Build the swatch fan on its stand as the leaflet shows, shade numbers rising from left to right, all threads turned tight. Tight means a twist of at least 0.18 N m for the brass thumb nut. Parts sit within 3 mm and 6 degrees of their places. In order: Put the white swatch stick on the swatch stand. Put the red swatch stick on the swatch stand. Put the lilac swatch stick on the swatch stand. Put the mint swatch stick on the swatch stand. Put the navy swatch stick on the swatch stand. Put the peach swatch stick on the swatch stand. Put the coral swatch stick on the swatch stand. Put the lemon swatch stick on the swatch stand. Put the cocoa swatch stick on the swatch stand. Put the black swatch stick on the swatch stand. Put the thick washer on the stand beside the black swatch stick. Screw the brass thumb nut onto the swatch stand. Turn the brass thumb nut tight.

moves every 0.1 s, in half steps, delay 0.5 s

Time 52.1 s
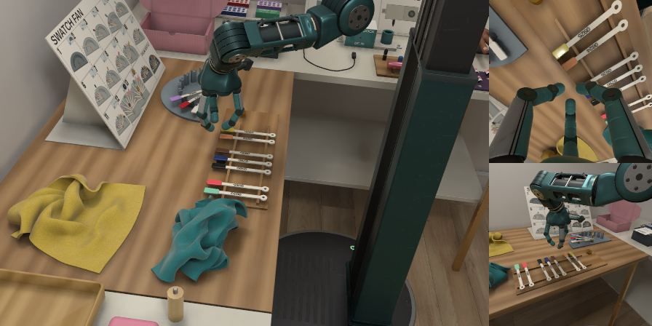C537 R501673516499600500528500404022t500480652i517510652m483510652e565605529

R530512419498528498500
R524512444500528498500
R513514471500518498500
R505516488500508498500
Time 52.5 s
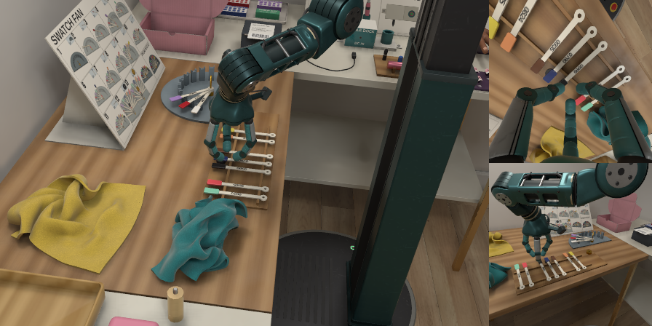C537 R508676491499600499511499401022t500480652i517510652m483510652e557603519

hold
hold
R500500500
hold
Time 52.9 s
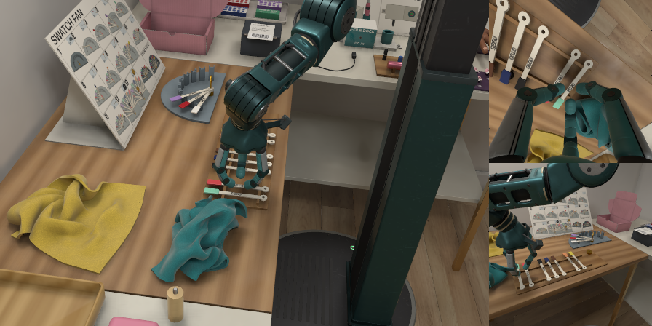C537 R514678473499600500491500400022t500480652i517510652m483510652e551599506

hold
hold
hold
R500514500
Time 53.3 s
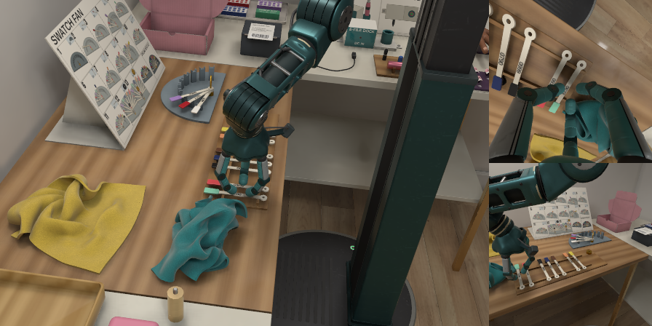C537 R515680472500600500488500401022t500480652i517510652m483510652e549598503

R500528500
R500528500
R500522500
R500512500
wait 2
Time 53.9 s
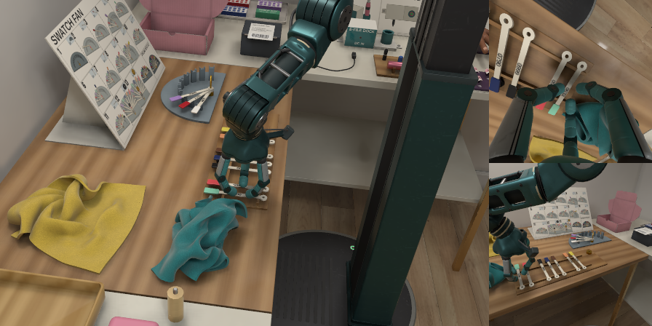C537 R515683472500600500488500401022t500480652i517510652m483510652e549597503

hold
hold
Rt500503500i498499500m502499500
Rt500505500i496498500m504498500
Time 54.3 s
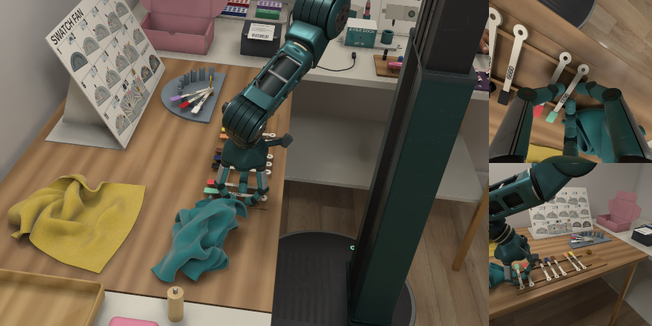C537 R515686472500600500488500401022t500480652i517510652m483510652e547596500

hold
Rt500504500i496498500m504498500
Rt500503499i496498498m504498498
Rt500504498i495497497m505497497
Rt500506497i494497497m506497497
hold
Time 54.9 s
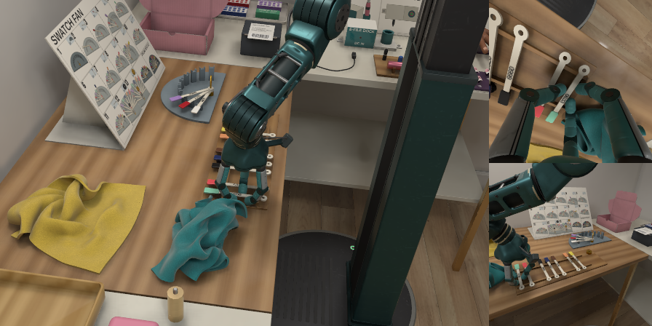C537 R515686472500600500488500401016t500484653i514508653m485508653e547596501

Ri497498499m503498499
Ri497498499m503498499
hold
R500498500
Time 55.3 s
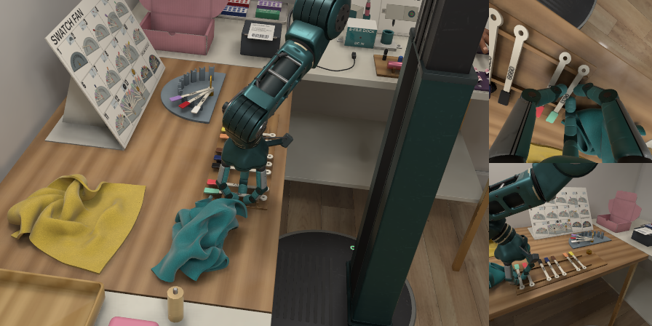C537 R515686472500600500488500401012t500485653i512507651m488507651e547596501

R500484500
R498470504500498500500
R490462521498488500500
R481460546498478500500i497497499m503497499
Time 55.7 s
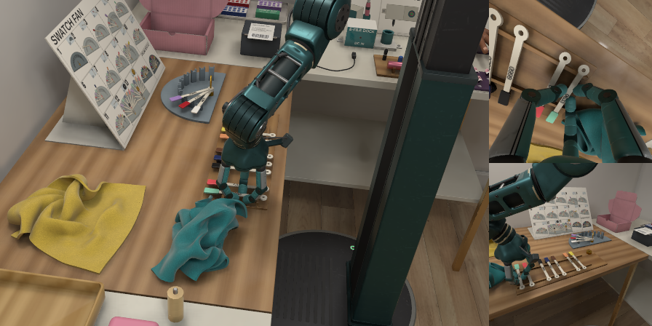C537 R515686472500600500488500401011t500485652i512507652m488507652e547596501

R472466578500472500500i498497499m502497499
R466476601500468500500i498497498m502497498
R463486613500466500500i498497498m502497498
R463492615502466502500i498497498m502497498
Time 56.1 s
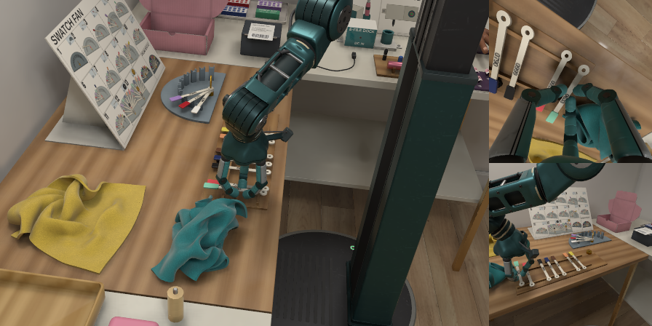C537 R515682472500600500490500401011t500485652i511507652m488507652e549597503

R465494615502466502500i498497499m502497499
R465496615502468502500i498497499m502497499
R463496615502470502500i498497499m502497499
R463496617502470502500i498496499m502496499
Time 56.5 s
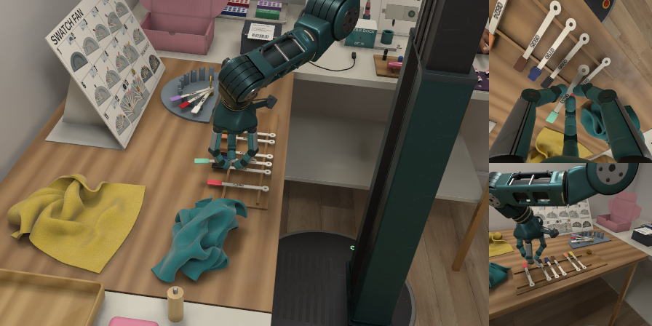C537 R507675493501600498514498401011t500485652i511507652m488507652e557603520

R463496617504468502500i498496499m502496499
R465496615504468502500i498496499m502496499
R465496615502468502500i498496498m502496498
R465498615502470502500i498496498m501496498
